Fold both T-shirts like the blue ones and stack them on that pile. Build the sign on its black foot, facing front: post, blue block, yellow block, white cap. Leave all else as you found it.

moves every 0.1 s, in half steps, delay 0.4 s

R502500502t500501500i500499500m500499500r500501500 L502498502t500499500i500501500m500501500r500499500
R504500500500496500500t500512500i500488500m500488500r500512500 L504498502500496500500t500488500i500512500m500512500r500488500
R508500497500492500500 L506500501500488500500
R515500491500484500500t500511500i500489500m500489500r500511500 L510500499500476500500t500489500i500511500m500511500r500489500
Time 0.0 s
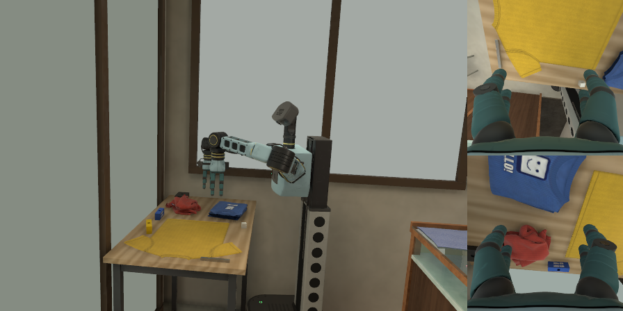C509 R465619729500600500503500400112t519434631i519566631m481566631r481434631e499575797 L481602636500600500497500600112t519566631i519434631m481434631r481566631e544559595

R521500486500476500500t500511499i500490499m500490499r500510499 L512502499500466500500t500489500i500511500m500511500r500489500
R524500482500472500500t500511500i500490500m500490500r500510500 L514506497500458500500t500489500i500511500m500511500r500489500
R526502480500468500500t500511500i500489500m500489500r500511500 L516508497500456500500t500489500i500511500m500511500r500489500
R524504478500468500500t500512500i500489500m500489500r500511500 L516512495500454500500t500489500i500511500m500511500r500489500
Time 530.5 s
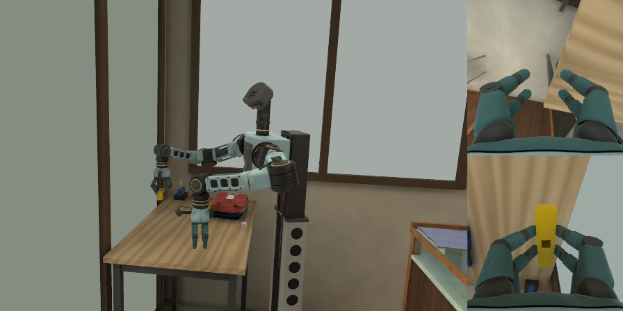C509 R406627714499600501400499494019t518483630i519519630m481519630r481483630e465587761 L468634566500600500485500599045t518530631i519469631m481469631r481531631e538563538

R522480636500510498500e559458563
R522482636500510500500t500522490
R522484638500508500500
R522486638502508500500
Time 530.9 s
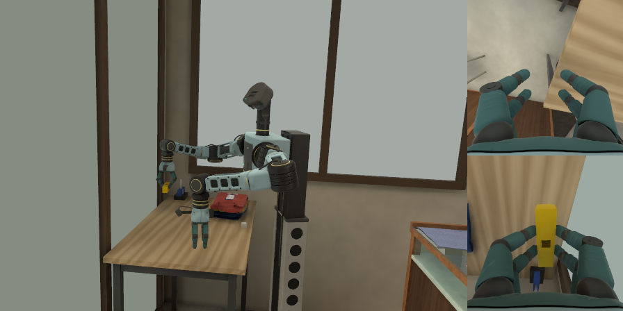C509 R409623735499600501400499499019t518483630i519519630m481519630r481483630e474583773 L468634566500600500485500599045t518530631i519469631m481469631r481531631e538563538

R520486638502508500500
R520490636502508500500
R520492638
R522496638502506500500
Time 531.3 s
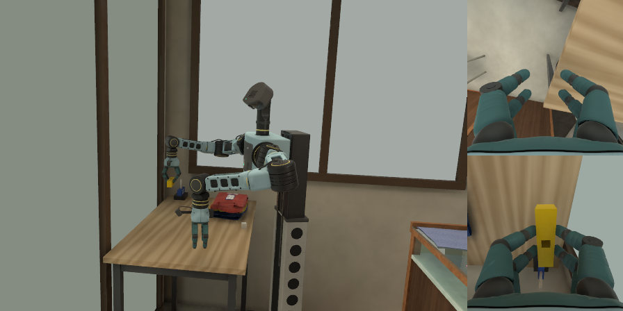C509 R412621756499600501400499504019t518483630i519519630m481519630r481483630e484576782 L468634566500600500485500599045t518530631i519469631m481469631r481531631e538563538

R522496638
R520500636
R519504628500502500500
R518512616
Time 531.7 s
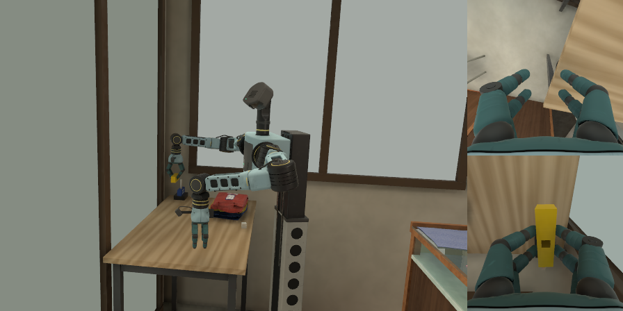C509 R414620778499600501400499508019t518483630i519519630m481519630r481483630e490571786 L468634566500600500485500599045t518530631i519469631m481469631r481531631e538563538

R516516594
R512520571
R508516543
hold
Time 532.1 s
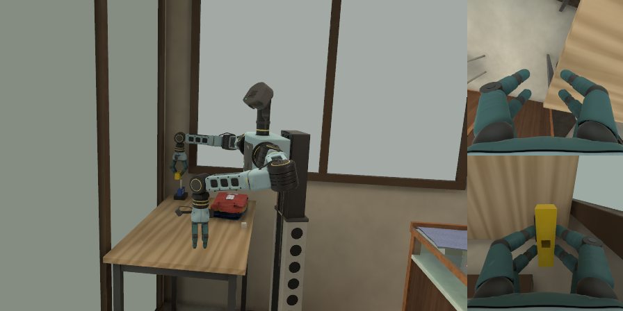C509 R417620798499600501400499509019t518483630i519519630m481519630r481483630e493568788 L468634567500600500485500599045t518530631i519469631m481469631r481531631e538563538

R503502508
hold
R502498500502500500500
hold
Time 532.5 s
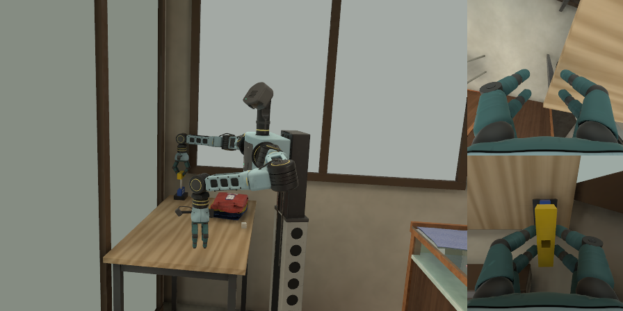C509 R418623807500600501400499509019t518483630i519519630m481519630r481483630e492569787 L468634567500600500485500599045t518530631i519469631m481469631r481531631e538563538

hold
hold
hold
hold
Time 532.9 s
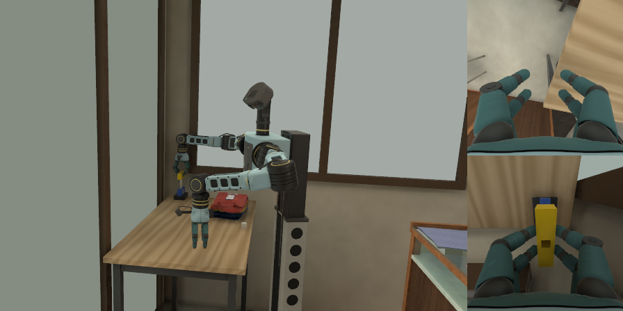C509 R418623807500600501400499509019t518483630i519519630m481519630r481483630e492569787 L468634567500600500485500599045t518530631i519469631m481469631r481531631e538563538

R504498496m500463478
hold
hold
R502496496
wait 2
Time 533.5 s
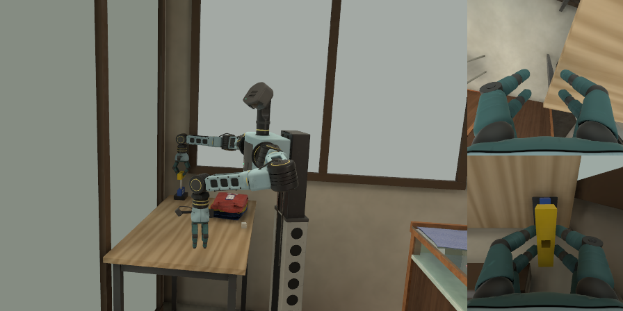C509 R418623807500600502400499509019t518483630i519519630m481518630r481483630e492569787 L468634567500600500485500599045t518530631i519469631m481469631r481531631e538563538

R502498498
hold
R502502498
R502506498
R502508498
R502510498
R502508498
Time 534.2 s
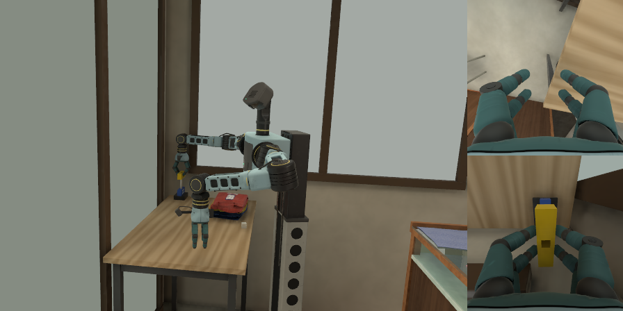C509 R418623807500600502400499509019t518483630i519519630m481518630r481483630e493569787 L468634567500600500485500599045t518530631i519469631m481469631r481531631e538563538

R502508498
R502506498
R502506498
R502506500
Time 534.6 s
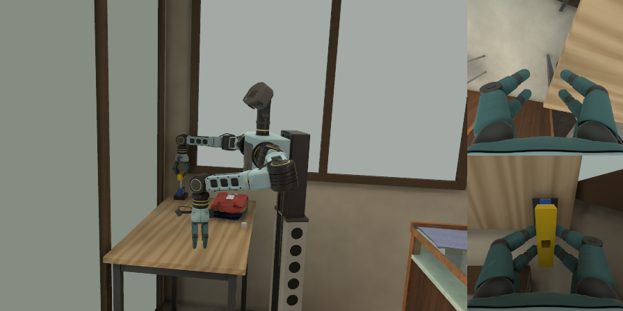C509 R418625807500600502400499509019t518483630i519519630m481518630r481483630e492569787 L468634567500600500485500599045t518530631i519469631m481469631r481531631e538563538

R502508500
R502508500
R502510498
R502510498
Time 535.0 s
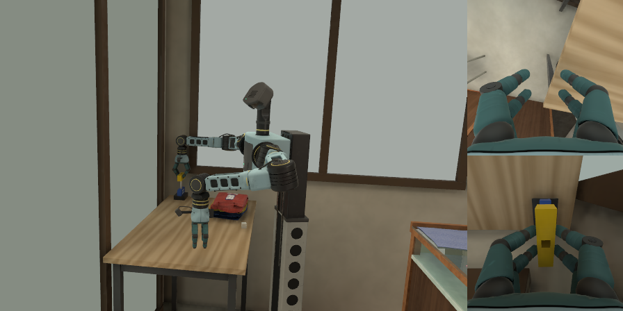C509 R418626807500600502400499509019t518483630i519519630m481518630r481483630e492570787 L468634567500600500485500599045t518530631i519469631m481469631r481531631e538563538

R502512498
R502514500
R502514500
R502514500
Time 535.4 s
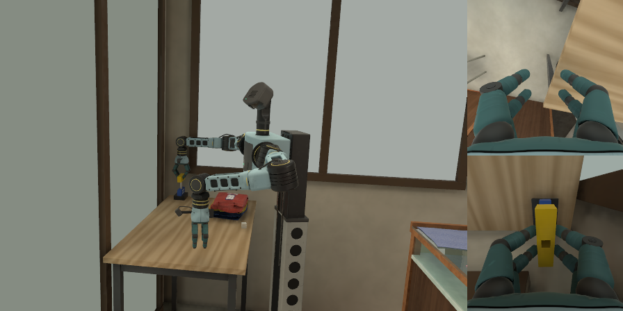C509 R418628807500600502400500509019t518483630i519519630m481518630r481483630e492570787 L468634567500600500485500599045t518530631i519469631m481469631r481531631e538563538

R502514498
R502514498
R502514498
R502514498
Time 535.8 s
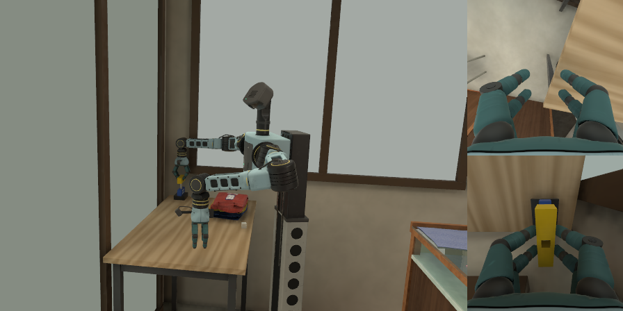C509 R418630807500600502400499509019t518483630i519519630m481518630r481483630e492571787 L468634567500600500485500599045t518530631i519469631m481469631r481531631e538563538

R502514498
R502514498
R504514500
R504514500
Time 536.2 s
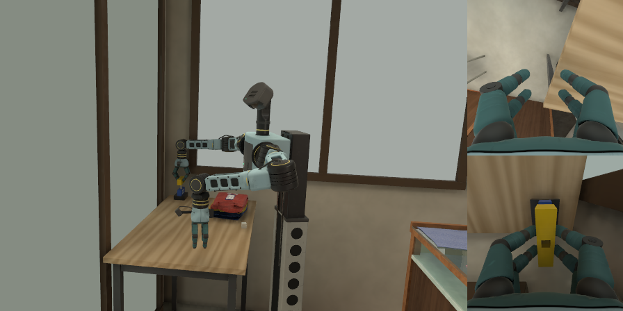C509 R418633807500600502400499509019t518483630i519519630m481518630r481483630e492572787 L468634567500600500485500599045t518530631i519469631m481469631r481531631e538563538

R504514500t500521490i500464479m500463477
R502514498
R502514498
R502514498
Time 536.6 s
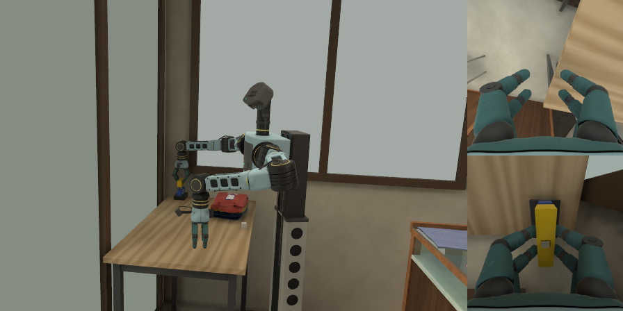C509 R418635807500600502400499509019t518483630i519519630m481518630r481483630e492572787 L468634567500600500485500599045t518530631i519469631m481469631r481531631e538563538

R502512500
R502510500
R502510500
R502508498
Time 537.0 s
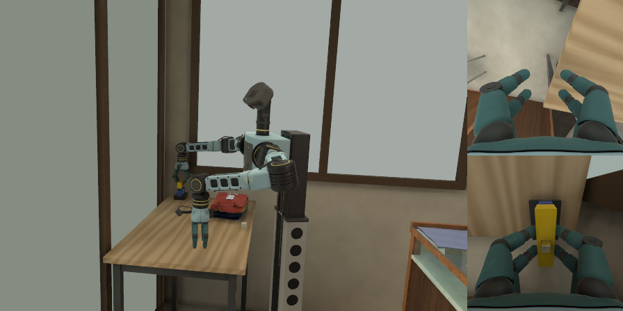C509 R418638807500600502400500509019t518483630i519519630m481518630r481483630e492573786 L468634567500600500485500599045t518530631i519469631m481469631r481531631e538563538

R502508498
R502506498
R502506498
R502506498
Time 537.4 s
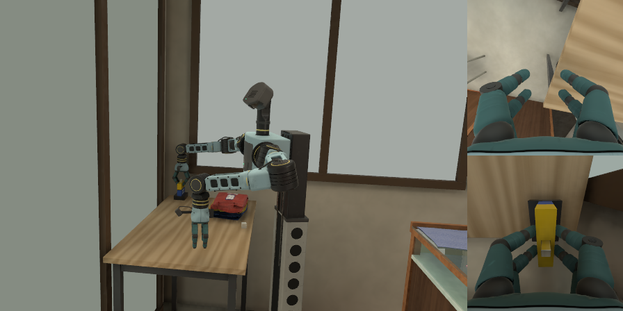C509 R418640807500600502400499509019t518483630i519519630m481518630r481483630e491574786 L468634567500600500485500599045t518530631i519469631m481469631r481531631e538563538

R502506498
R502498500
hold
R502498500
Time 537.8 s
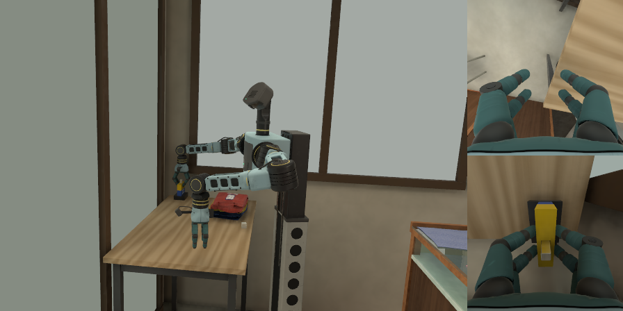C509 R418641807499600502400499509019t518483630i519519630m481518630r481483630e491574786 L468634566500600500485500599045t518530631i519469631m481469631r481531631e538563538

hold
hold
hold
Rt500519492i500467482m500466480r500532482
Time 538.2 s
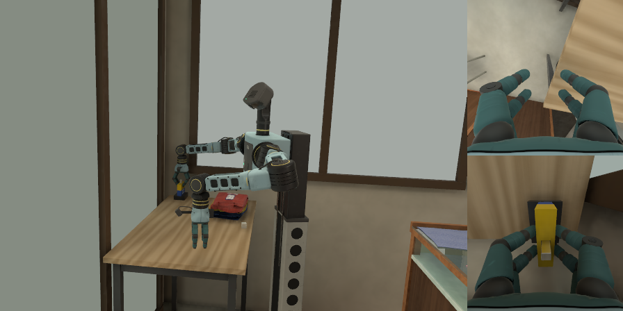C509 R418641807500600501400499509019t518483630i519519630m481518630r481483630e491574786 L468634566500600500485500599045t518530631i519469631m481469631r481531631e538563538

Rt500509497i500484494m500483493r500515494
R502500500500502500500t500499500i500501500m500501500r500499500
Rt500498500i500503500m500503500r500497500
Rt500496500i500504500m500504500r500496500
Rt500490500i500510500m500509500r500490500
Rt500489500m500509500r500490500
R502498498t500493501i500506501
hold
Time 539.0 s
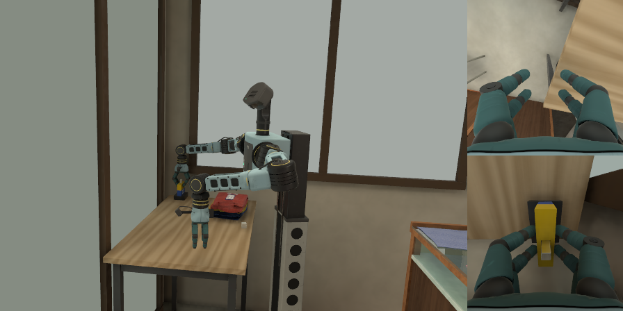C509 R418641807500600501401499510025t518480630i519522630m481522631r481480630e491574786 L468634566500600500485500599045t518530631i519469631m481469631r481531631e538563538

hold
hold
hold
R502476500r500500501
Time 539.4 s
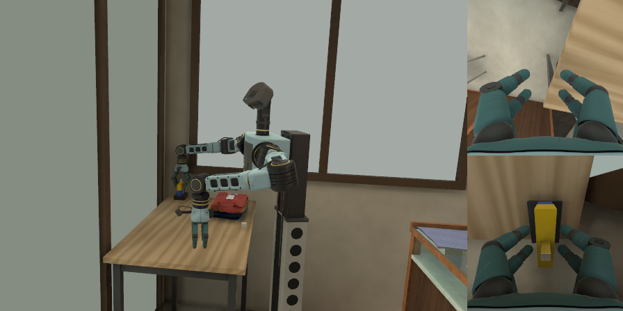C509 R418641807500600501401499510043t518470631i519530631m481530631r481470631e491574786 L468634567500600500485500599045t518530631i519469631m481469631r481531631e538563538

R502450496
R500422480498498500500
R498410456498496500500
R499420424498494500500
R499440396498494500500
R503462376498494500500
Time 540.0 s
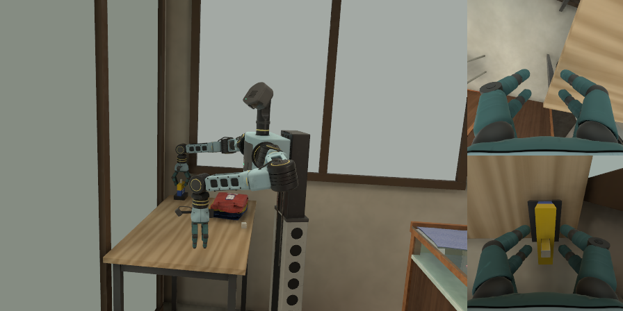C509 R418637807500600502401499510043t518470631i519530631m481530631r481470631e492572787 L468634567500600500485500599045t518530631i519469631m481469631r481531631e538563538

R503478366
R506486362498496500500
R506492360498496500500
R506496358498496500500
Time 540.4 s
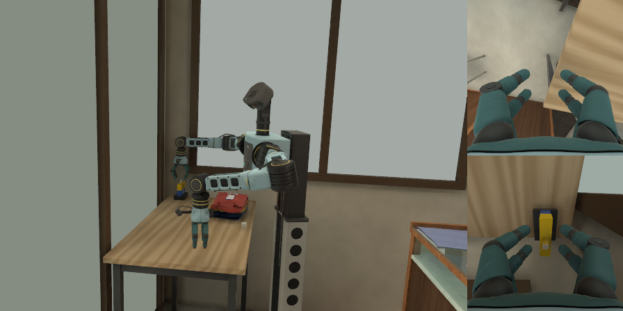C509 R417625795499600501400499507043t518470631i519530631m481530631r481470631e494569788 L468634567500600500485500599045t518530631i519469631m481469631r481531631e538563538

R506498358498496500500
R506500358498496500500
R508504358498494500500
R512508361
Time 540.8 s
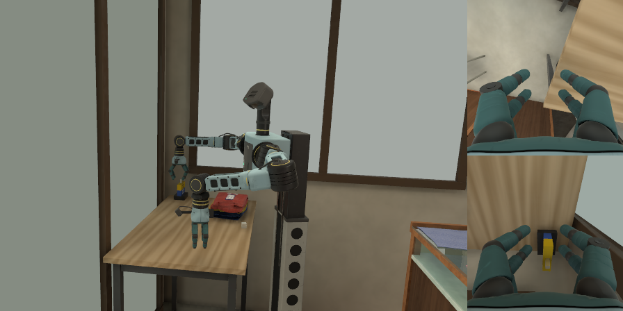C509 R418623774500600501400500505043t518470631i519530631m481530631r481470631e493570787 L468634566500600500485500599045t518530631i519469631m481469631r481531631e538563538

R516512361498494500500
R522518363e455542462
R526520364498494500500
R528522366
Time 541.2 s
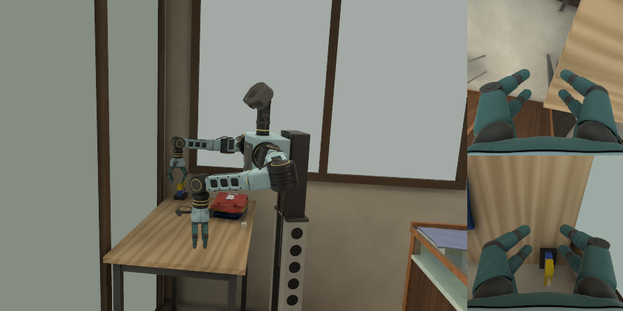C509 R419624753500600501400500503043t518470631i519530631m481530631r481470631e487576784 L468634566500600500485500599045t518530631i519469631m481469631r481531631e538563538

R532524366498494500500
R531526368
R533528368498496500500
R535528369498496500500
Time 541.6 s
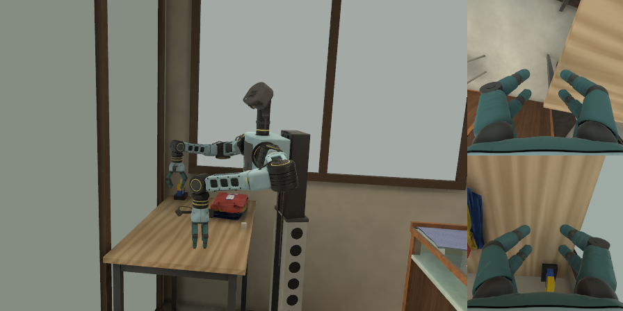C509 R422626732500600501400500500043t518470631i519530631m481530631r481470631e480583777 L468634566500600500485500599045t518530631i519469631m481469631r481531631e538563538

R539526369498494500500e454534430
R543526369e454524430
R547528372500494502500e458524426
R553530376e465528421
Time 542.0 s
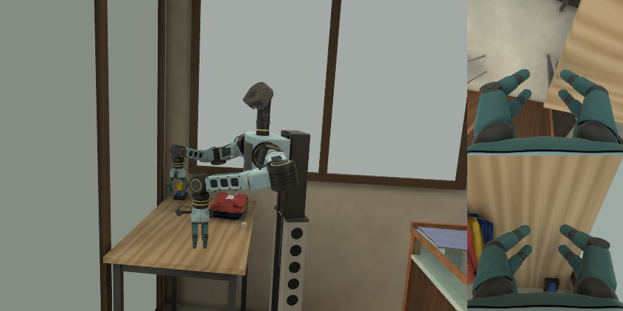C509 R427630711500600500400500498043t518470631i519530631m481530631r481470631e474591768 L468634566500600500485500599045t518530631i519469631m481469631r481531631e538563538

R556532380e471530419
R558530389498496500500e470518425
R557528398e474512432
R547524418498496500500
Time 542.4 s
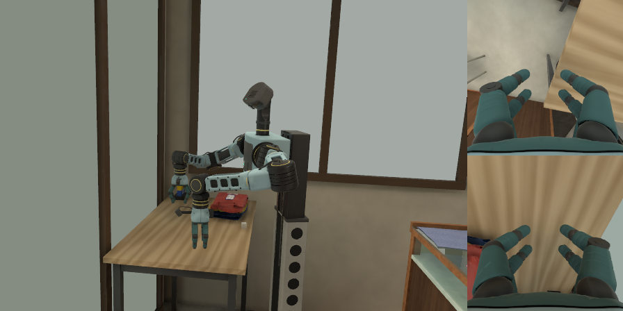C509 R433635691500600501400500495043t518470631i519530631m481530631r481470631e467595756 L468634566500600500485500599045t518530631i519469631m481469631r481531631e538563538

R540520437
R526512460
hold
hold
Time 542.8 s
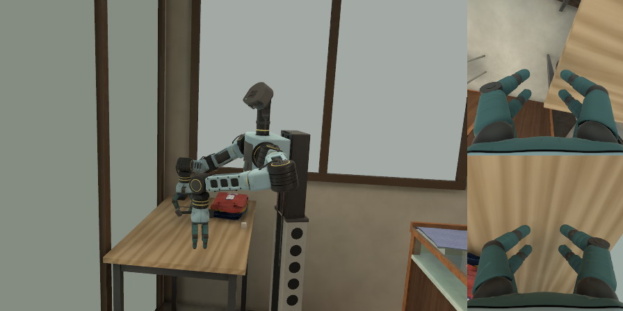C509 R442640674500600501400500493043t518470631i519530631m481530631r481470631e463598745 L468634566500600500485500599045t518530631i519469631m481469631r481531631e538563538

hold
hold
hold
hold
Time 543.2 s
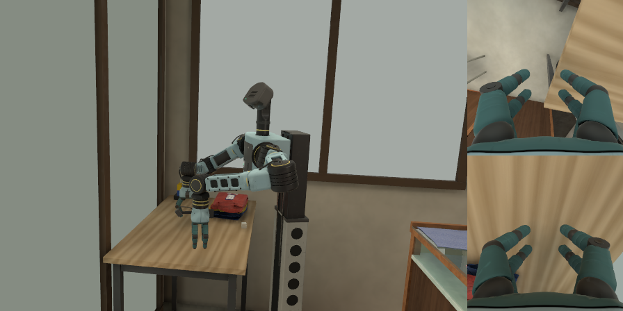C509 R445642667500600500400500492043t518470631i519530631m481530631r481470631e462599741 L468634566500600500485500599045t518530631i519469631m481469631r481531631e538563538

R502500504
R501500506
hold
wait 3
B497500500
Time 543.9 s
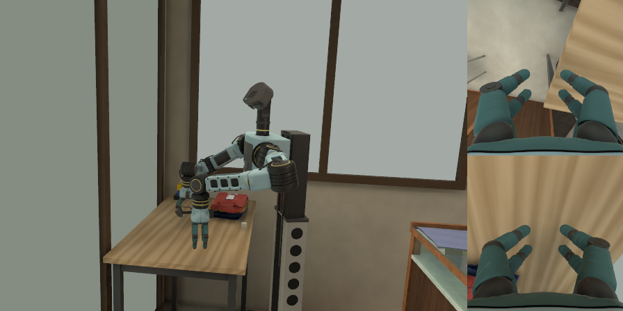C509 R446642667500600500400500492043t518470631i519530631m481530631r481470631e462599741 L468634566500600500485500599045t518530631i519469631m481469631r481531631e538563538

B489500500
B476500500
B463500500
B452500500
B444500500
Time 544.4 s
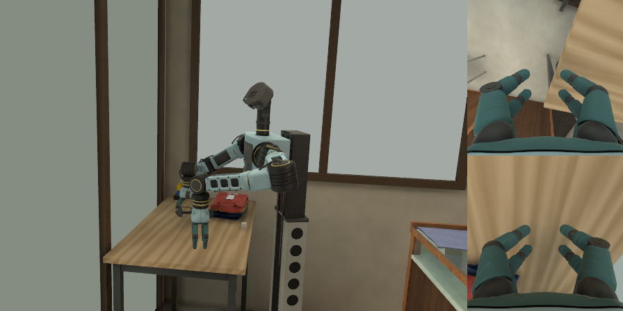C509 R446642668500600500400500492043t518470631i519530631m481530631r481470631e464599742 L469635566500600500485500599045t518530631i519469631m481469631r481531631e540563539

B438500501
B435500501
B434500500
B435500500
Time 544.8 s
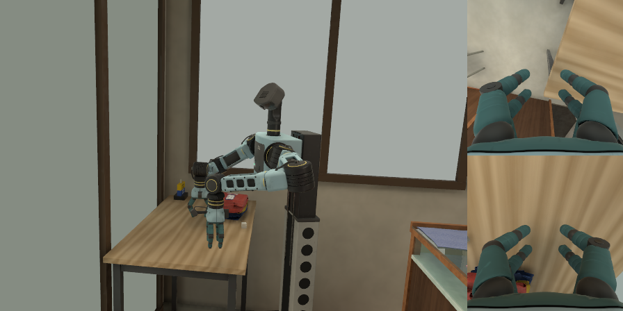C509 R466642671500600500400500492043t518470631i519530631m481530631r481470631e483599745 L489634569499600500485500599045t518530631i519469631m481469631r481531631e559563541

R500500502 B439500500
B446500500
B456500500
B466500500
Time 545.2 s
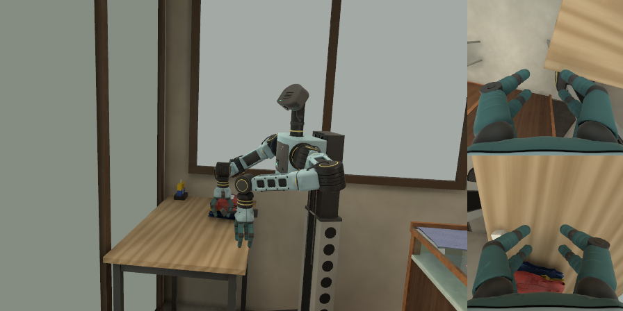C509 R493642675500600500400500492043t518470631i519530631m481530631r481470631e510599749 L516634573500600500485500599045t518530631i519469631m481469631r481531631e586563546

B478500500
hold
hold
hold
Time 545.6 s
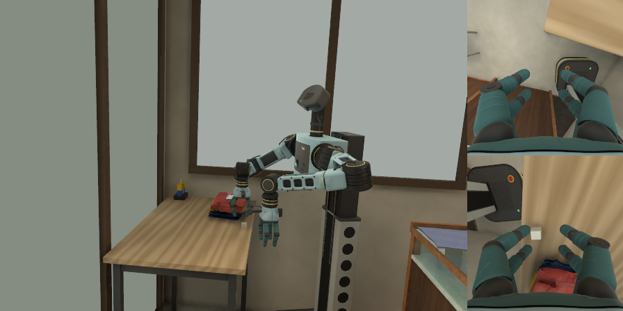C509 R513642678499600500400499492043t518470631i519530631m481530631r481470631e529599751 L536634576499600500485500599045t518530631i519469631m481469631r481531631e605563549

hold
hold
hold
R504500502
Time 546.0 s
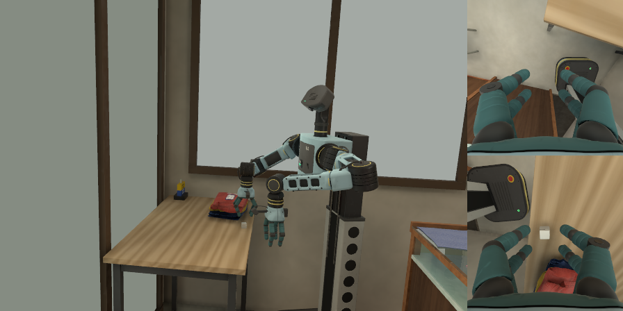C509 R514642678500600500400500492043t518470631i519530631m481530631r481470631e531599752 L537634577500600500485500599045t518530631i519469631m481469631r481531631e607563549

R502506502
R502512502
R504514504
R506514504
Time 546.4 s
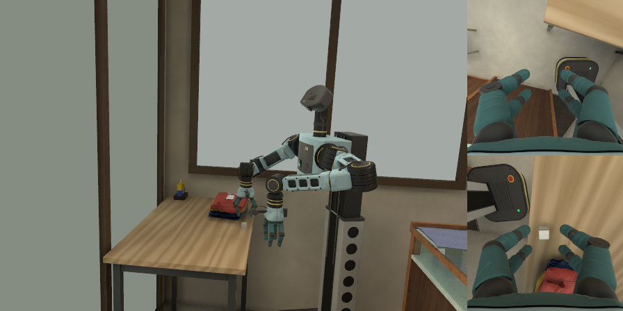C509 R515642678500600500400500492043t518470631i519530631m481530631r481470631e531599752 L538634577499600500485500599045t518530631i519469631m481469631r481531631e607563549

R506514504
R504514504
R504516504
R504516504
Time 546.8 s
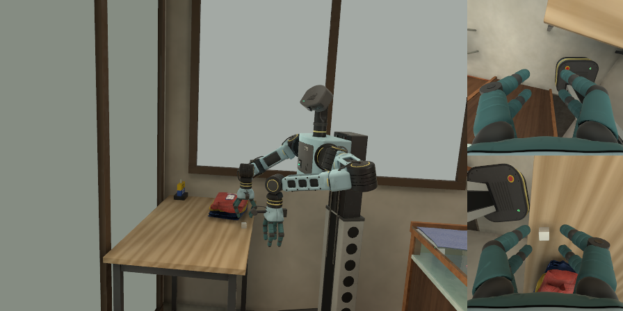C509 R515644678500600500400500492043t518470631i519530631m481530631r481470631e532600752 L537634577500600500485500599045t518530631i519469631m481469631r481531631e607563549

R504516504
R504514502
R504514502
R504516502
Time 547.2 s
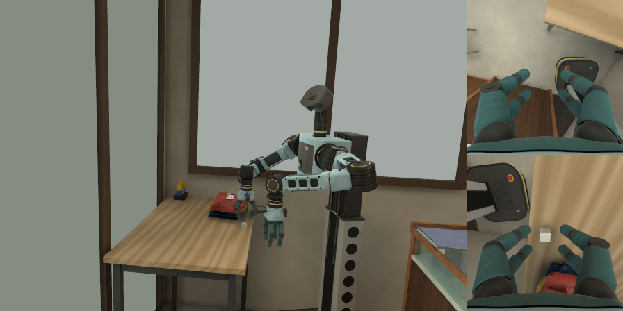C509 R515646679500600500400500492043t518470631i519530631m481530631r481470631e533601753 L537634577500600500485500599045t518530631i519469631m481469631r481531631e607563549

R504516502
R502516502
R502514502
R502514502
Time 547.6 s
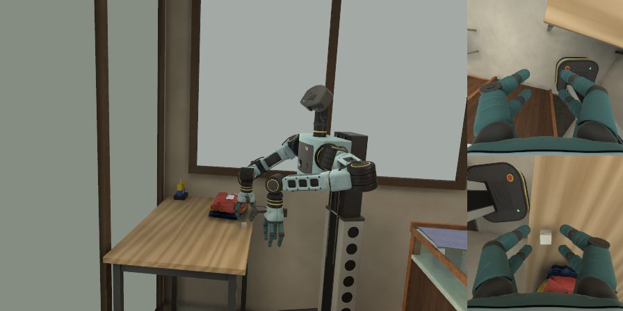C509 R515649679500600500400500492043t518470631i519530631m481530631r481470631e533601753 L537634577500600500485500599045t518530631i519469631m481469631r481531631e607563549

R502516502
R502516502
R502516502
R502514502
